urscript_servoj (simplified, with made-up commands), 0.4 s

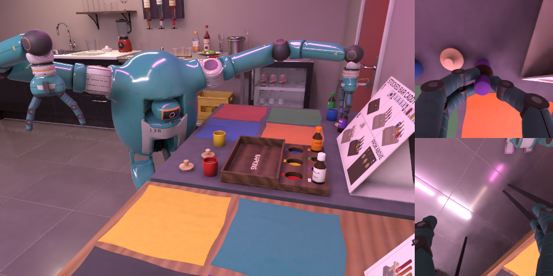R joints 126 119 -74 128 118 -102 -50, 328 -380 192, 0 0 -100, 0 100 0, 126, tips 0 -75 146, 12 74 147, -12 74 147. L joints 83 109 -70 57 -68 87 -65, 395 716 95, 1 0 -100, 82 -57 0, 11, tips 0 15 145, 12 -13 146, -12 -12 146. Torso joints 378. Base. Camera 1298 -259 485, -86 33 -38, 37 93 -2
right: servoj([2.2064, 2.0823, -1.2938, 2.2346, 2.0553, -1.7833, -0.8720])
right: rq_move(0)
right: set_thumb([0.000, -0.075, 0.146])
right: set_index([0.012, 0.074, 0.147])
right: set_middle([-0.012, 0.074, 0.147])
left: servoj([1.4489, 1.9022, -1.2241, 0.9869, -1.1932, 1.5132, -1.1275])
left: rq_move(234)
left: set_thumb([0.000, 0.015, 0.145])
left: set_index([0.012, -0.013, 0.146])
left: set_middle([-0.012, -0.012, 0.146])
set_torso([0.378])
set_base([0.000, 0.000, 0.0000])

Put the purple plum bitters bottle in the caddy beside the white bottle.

left: servoj([1.4524, 1.9022, -1.2203, 0.9848, -1.1974, 1.5196, -1.1276])
left: rq_move(255)
left: set_thumb([0.000, 0.000, 0.138])
left: set_index([0.012, 0.000, 0.141])
left: set_middle([-0.012, -0.001, 0.142])
